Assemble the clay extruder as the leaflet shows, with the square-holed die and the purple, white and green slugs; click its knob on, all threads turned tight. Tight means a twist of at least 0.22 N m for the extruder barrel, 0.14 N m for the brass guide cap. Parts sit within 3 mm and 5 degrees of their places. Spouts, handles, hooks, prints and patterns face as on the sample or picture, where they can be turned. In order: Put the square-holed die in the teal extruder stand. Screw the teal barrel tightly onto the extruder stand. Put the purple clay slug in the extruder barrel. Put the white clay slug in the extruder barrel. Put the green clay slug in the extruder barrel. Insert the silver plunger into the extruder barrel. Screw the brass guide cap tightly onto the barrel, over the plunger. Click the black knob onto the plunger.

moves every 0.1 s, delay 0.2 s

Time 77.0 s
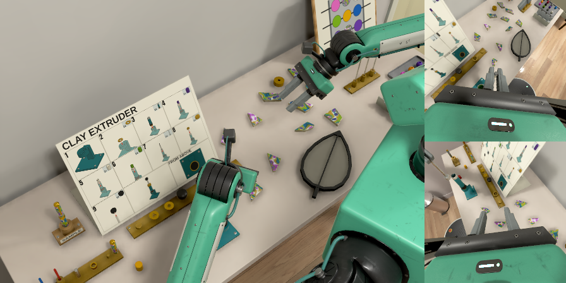C551 R550751488433571477467500595041e677699515 L518747430525571566594500465007e479763323

hold
hold
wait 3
L494500498
L486501497
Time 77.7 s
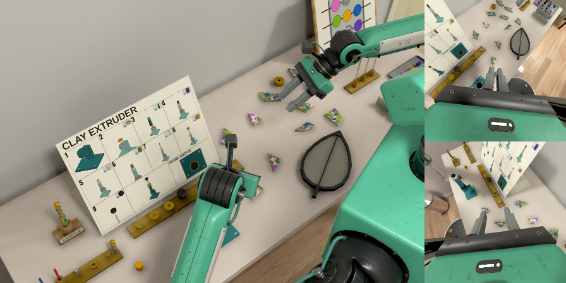C551 R549751489433571477467500595041e677699515 L519748428525571566593500464007e479763321

L478502496
L474504495
L480508496
L490511498
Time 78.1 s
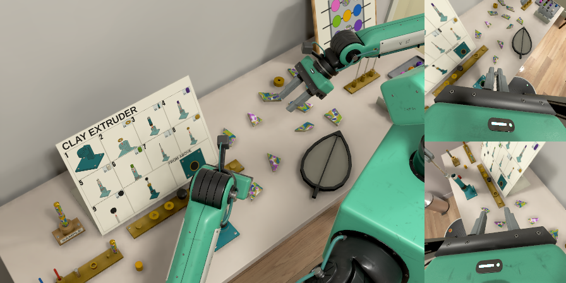C551 R549751489433571477467500595041e677699515 L513748427525571566593500464007e479762317

L498512499
L500510498
hold
hold
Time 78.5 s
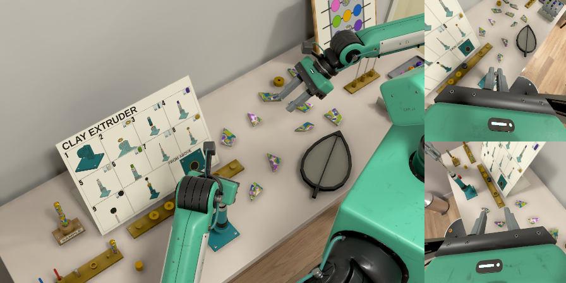C551 R549751488433571477467500595041e677699515 L507752427525571566593500464007e480762312

hold
L500503498
L500507498
L500511498
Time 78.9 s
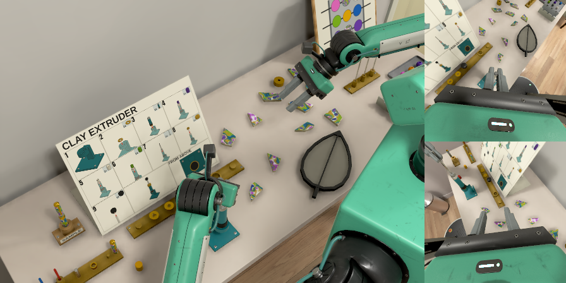C551 R549751489433571477467500595041e677699515 L507754427525571566593500464007e480762311

L501513498
L501512498
L500508498
L500504498
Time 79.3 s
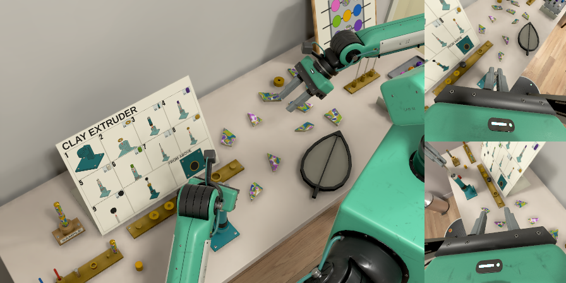C551 R549751489433571477467500595041e677699515 L507759427525571566593500464007e482764309

hold
hold
hold
L500499498500500501513
hold
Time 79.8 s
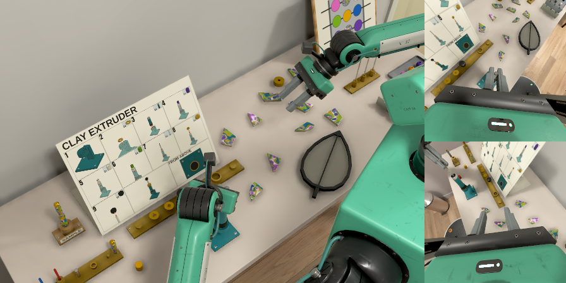C551 R549751489433571477467500595041e677699515 L507761427525571566593500464007e483764308

hold
hold
hold
hold
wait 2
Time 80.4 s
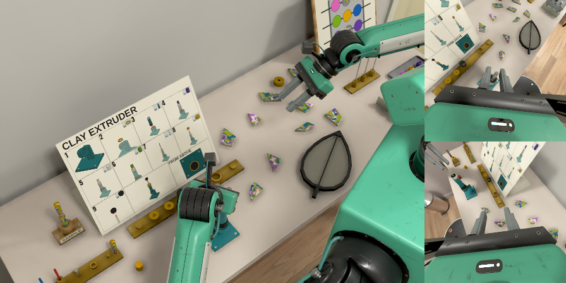C551 R549751489433571477467500595041e677699515 L507761427525571566593501464020e483764308

hold
Re499498502
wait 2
Re499501501
Re498496501 Le499500501
hold
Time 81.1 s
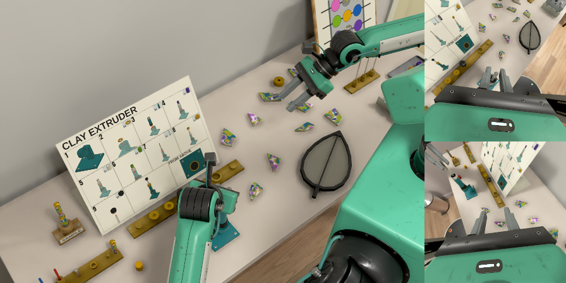C551 R549751489433571477467500595041e677698515 L507761427525571566593501464020e483764308

hold
hold
Re498496501 Le499500500
hold
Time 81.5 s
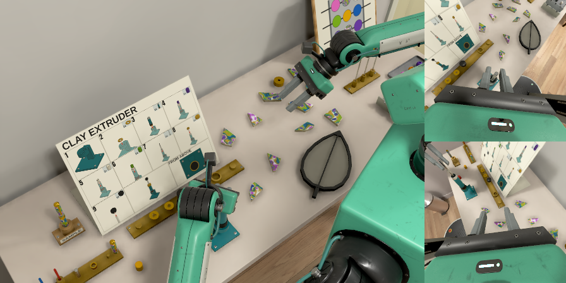C551 R549751489433571477467500595041e677697516 L507761427525571566593501464020e483764308

hold
hold
Re497495501 Le499500500
Le501503503
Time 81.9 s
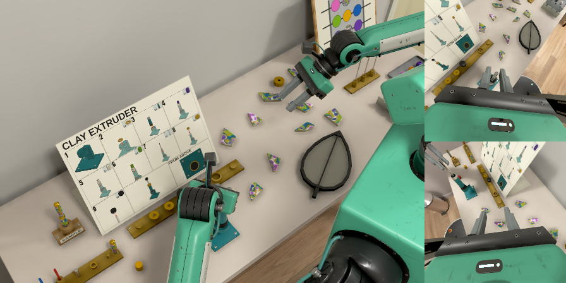C551 R549751489433571477467500595041e677696516 L507761427525571566593501464020e483764308

Re497494500
hold
Re497493502 Le499499500
L501500499
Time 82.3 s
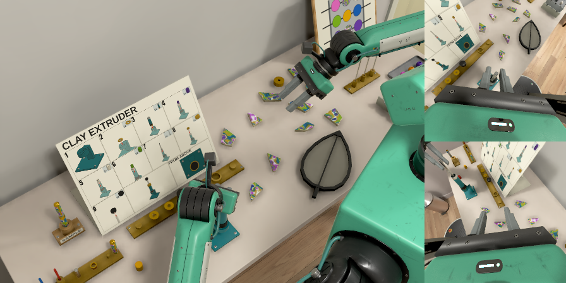C551 R549751489433571477467500595041e676695516 L507761427525571566593501464020e483764308

hold
hold
L500493499
L500487499
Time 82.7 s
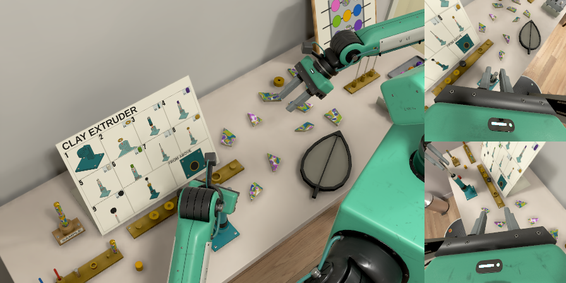C551 R549751489433571477467500595041e676693516 L507761427525571566593501464020e483764308

L499479498
R500499499500499500513 L496474498500499500500
R501500503501498499500 L485474496500497500500
R502502509501497498500 L472478492500496500500
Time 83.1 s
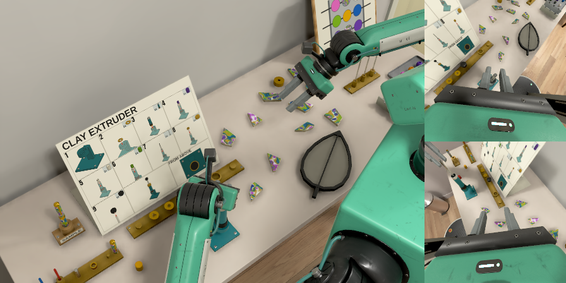C551 R549751489433571477467500595041e676693516 L507756427525571566593501464020e481762310

R503508518502493496500 L461483489500496499500
R504514527503490493500 L454487487500495499500
R505519533504487491500e483494509 L451490487500494500500e495489483
R506522537505486491500e481497510 L450492487500494500500
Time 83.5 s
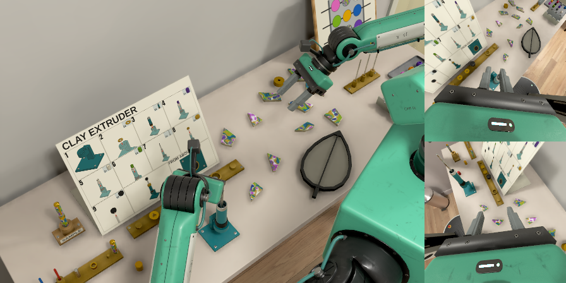C551 R550752492436572475464500593054e675693517 L499748425522571567595500469020e476756308

R506524538506485491500e478500511 L451495487500494500500e498495493
R506523538507485492500e476502511 L451497486501494500500e499490486
R506524537507486492500e474501511 L451501486501495500500
R506524538507486492500 L451503486500494501500
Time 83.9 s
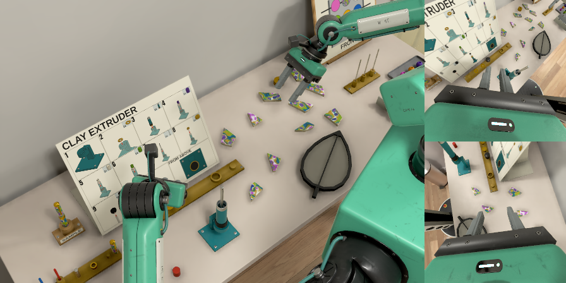C551 R552763509453582468443500582054e667691520 L474743419516571568598499478020e474752302

R506523538508485492500 L457507488500495500500
R506524539508485493500 L463509490500495500500
R506524539509486494500 L476511493
R506524539509486494500 L488509495500498501500
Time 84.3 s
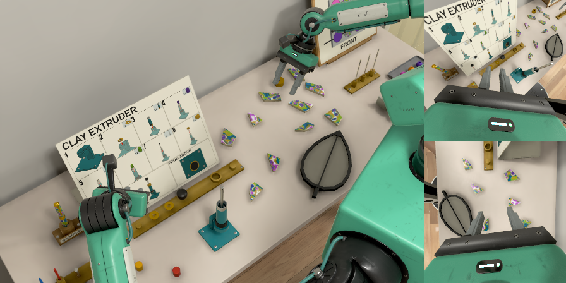C551 R555774526471590468426500567054e656691525 L453745413511571570599499486020e474748296

R506524539509485494500 L496505497
R505525539510485495500e468502506
R505525539510486496500
R505525539510486496500 L501499499
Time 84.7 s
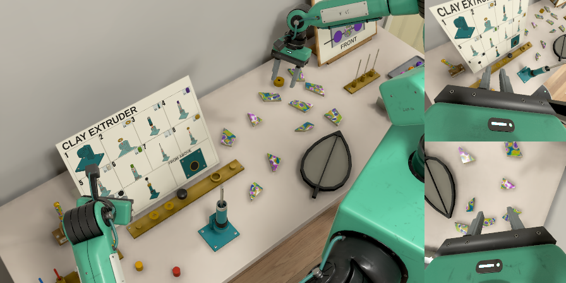C551 R557783542484595473414500552054e644693528 L446749412508571570599500489020e475749294

R505525539511486496500
R504525538511485497500
R503524534510486498500
R503521529509489499500
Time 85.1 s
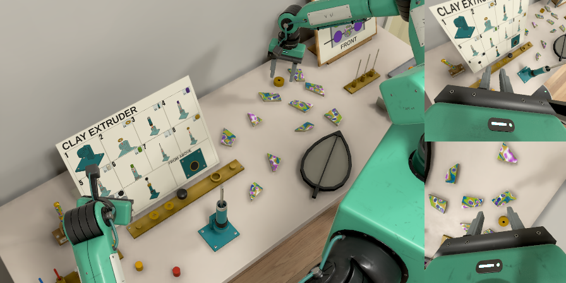C551 R558795559495599484405500532054e633696529 L446749412508571570599500489020e475748294

R502515520507492499500
R501510511505495499500
R501504504502498500500
hold
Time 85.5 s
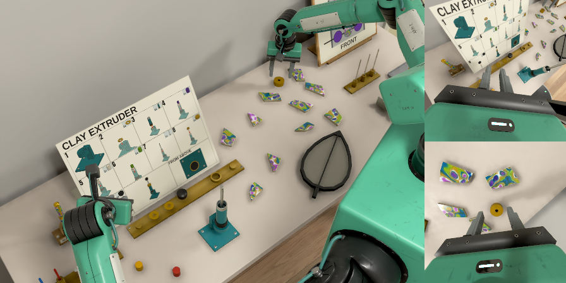C551 R560806574500600498401500512054e625701529 L446749412508571570599500489020e475748294

R500498499
hold
hold
hold
hold
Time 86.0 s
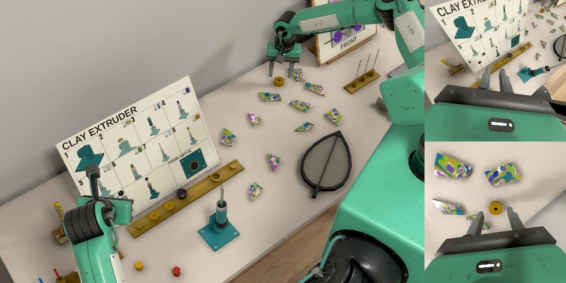C551 R560807575500600499400500510054e624702529 L446749412508571570599500489020e475748294

R500502501
R500506502501500500500
R501512501
R501516500
R501514499
